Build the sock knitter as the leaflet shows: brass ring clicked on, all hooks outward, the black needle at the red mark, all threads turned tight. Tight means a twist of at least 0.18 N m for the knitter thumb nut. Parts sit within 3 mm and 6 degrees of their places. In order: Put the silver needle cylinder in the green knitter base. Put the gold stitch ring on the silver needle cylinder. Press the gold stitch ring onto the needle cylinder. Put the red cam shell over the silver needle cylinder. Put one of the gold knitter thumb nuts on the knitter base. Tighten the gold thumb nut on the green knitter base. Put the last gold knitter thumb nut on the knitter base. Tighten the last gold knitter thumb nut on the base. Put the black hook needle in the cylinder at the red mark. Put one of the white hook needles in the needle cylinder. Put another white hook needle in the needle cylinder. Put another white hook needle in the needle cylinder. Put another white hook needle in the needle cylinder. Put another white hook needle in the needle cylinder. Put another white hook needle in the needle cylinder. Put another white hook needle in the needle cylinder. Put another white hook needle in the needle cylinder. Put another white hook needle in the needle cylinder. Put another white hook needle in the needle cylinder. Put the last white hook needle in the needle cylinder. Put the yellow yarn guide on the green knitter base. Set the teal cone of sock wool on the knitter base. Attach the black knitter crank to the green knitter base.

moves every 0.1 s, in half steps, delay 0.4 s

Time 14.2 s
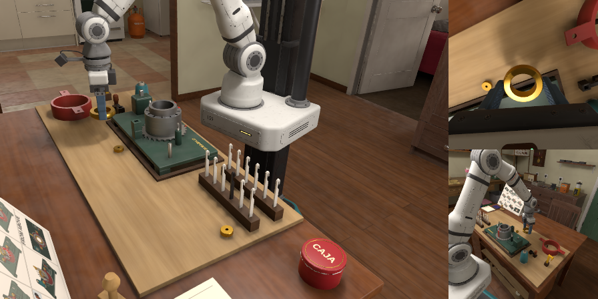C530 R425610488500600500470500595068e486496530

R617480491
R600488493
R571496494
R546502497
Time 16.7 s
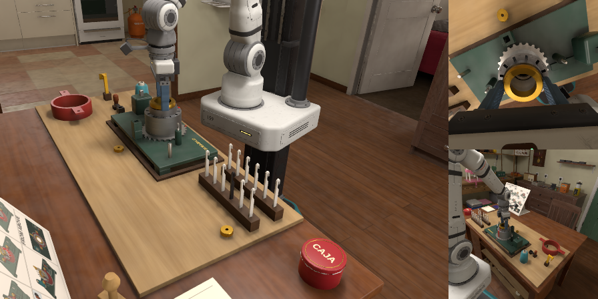C530 R464605486500600500470500595073e511488541

R500486500
R500480500
R502482501
R500488500
hold
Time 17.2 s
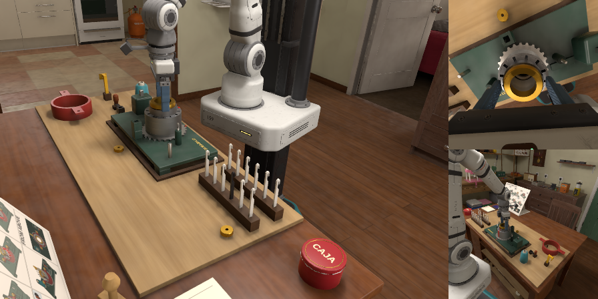C530 R464604486500600500470500595080e511488542

hold
R500500500500500500467
hold
hold
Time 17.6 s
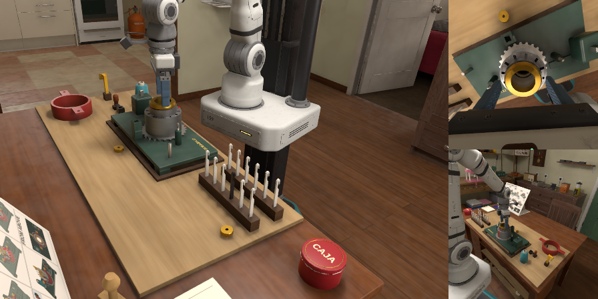C530 R464602486500600500470500595080e512488543

hold
hold
hold
hold
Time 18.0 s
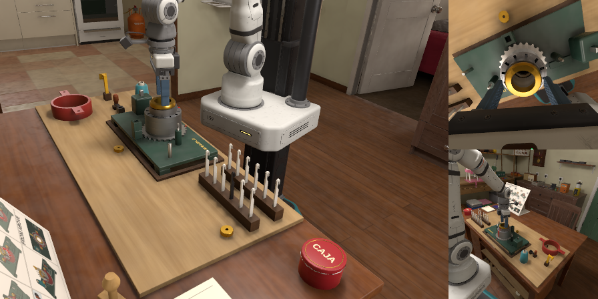C530 R464602486500600500470500595064e512488543

R500506500
R500512500
R500518500
R500520500
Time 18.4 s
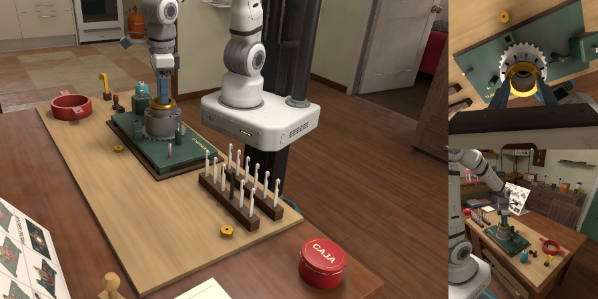C530 R464602486500600500470500595047e512488543

R500526500
R500532500
hold
hold
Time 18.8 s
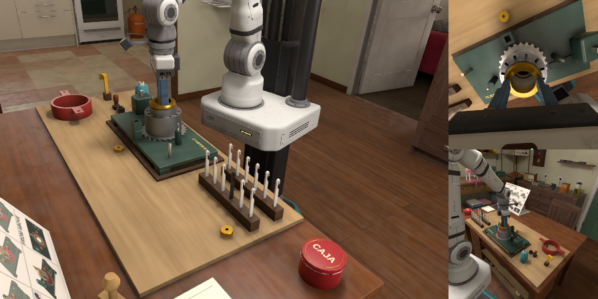C530 R464602486500600500470500595047e512488542

R500518500
R500504500
R496476502500496500500
R488446504500490500500
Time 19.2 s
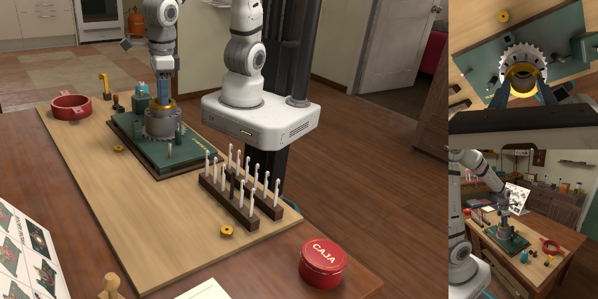C530 R464603486500600500470499595047e511488542

R466438514498474499500
R440454522500454500500
R410484532500432500500
R392504540500418500500
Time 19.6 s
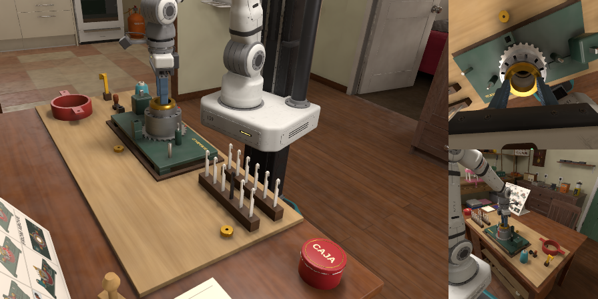C530 R463600486500600501468499595047e512488543

R383516544500410500500
R380520544501408503500
R380522544501408503500
R380524544501408503497
